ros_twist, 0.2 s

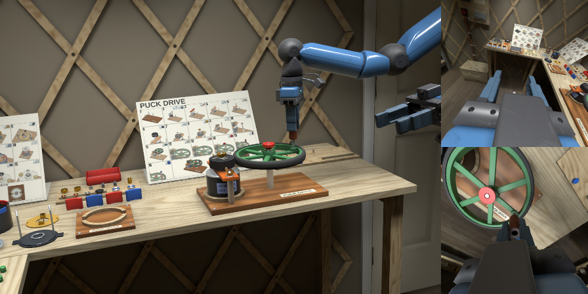R 674 -48 203, 0 0 -100, -25 -97 0, 23. L 482 403 307, 89 41 -20, 42 -91 0, 56. Base. Camera 684 1368 531, 15 -95 -26, -99 -13 -7

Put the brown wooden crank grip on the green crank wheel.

right_twist: {linear: {x: 0.002, y: 0.002, z: -0.098}, angular: {x: 0.00, y: 0.00, z: 0.00}}
right_gripper: {position: 0.000}
left_twist: {linear: {x: 0.000, y: 0.000, z: 0.000}, angular: {x: 0.00, y: 0.00, z: 0.00}}
left_gripper: {position: 0.056}
cmd_vel: {linear: {x: 0.000, y: 0.000}, angular: {z: 0.00}}
